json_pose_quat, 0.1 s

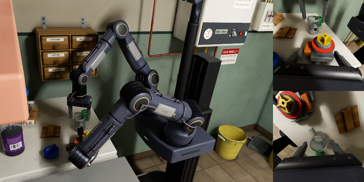R 474 -131 75, 0 0 -100, 85 -53 0, 80. L 492 24 18, -29 -83 -48, -94 33 0, 110. Base. Camera 723 897 765, -43 -79 -44, -90 43 10
{"right": {"position": [0.474, -0.131, 0.075], "rotation": [0.002, -0.874, -0.486, 0.001], "gripper": 0.080}, "left": {"position": [0.492, 0.024, 0.018], "rotation": [0.417, 0.498, -0.700, 0.296], "gripper": 0.110}, "base": [0.000, 0.000, 0.000]}

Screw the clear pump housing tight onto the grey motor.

{"right": {"position": [0.474, -0.131, 0.074], "gripper": 0.040}, "left": {"position": [0.493, 0.024, 0.018], "rotation": [0.416, 0.501, -0.698, 0.297], "gripper": 0.070}}
